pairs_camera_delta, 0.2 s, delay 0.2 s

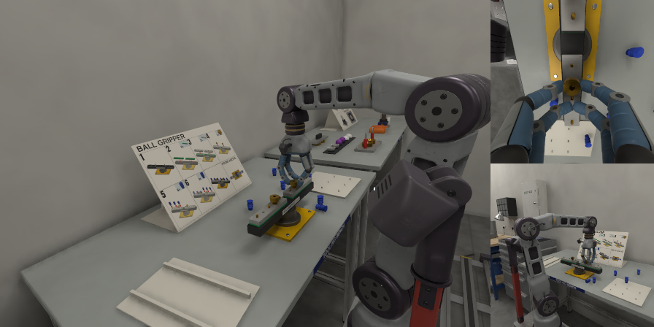R 163 50 817, 9 95 30, -82 -11 56, 20, tips 18 -18 147, 18 18 147, -18 8 143, -18 -7 143. Base. Camera 424, -8 -95 -30

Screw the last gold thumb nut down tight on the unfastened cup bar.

position x=+8 y=+4 z=-15 rotation rx=+4.5 ry=+51.9 rz=+16.8 grip=-15 thumb thumb_x=+0 thumb_y=+6 thumb_z=-3 index index_x=+0 index_y=-11 index_z=-3 middle middle_x=+0 middle_y=+1 middle_z=+1 ring ring_x=+0 ring_y=-2 ring_z=+0 | base forward=+0 left=+0 turn_left=+0.0
